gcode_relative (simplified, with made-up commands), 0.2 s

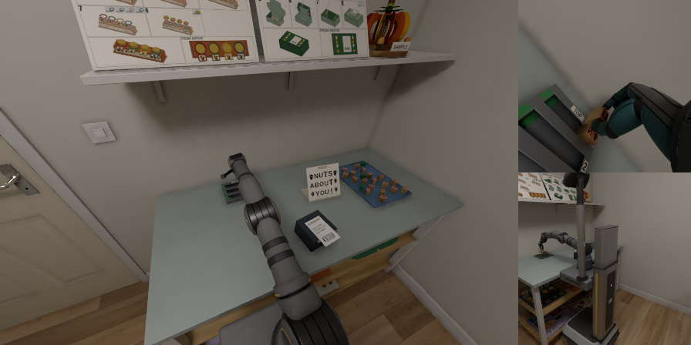R 757 -27 85, 14 -18 -97, 99 0 14, 11, tips 13 23 104, 13 55 105, 6 38 53. Base. Camera 21 128 677, 74 -28 -62, -36 -93 0

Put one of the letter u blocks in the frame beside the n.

G91 G1 X0.0 Y-2.5 Z-6.5 A-0.2 B0.3 C-0.3 S0.0
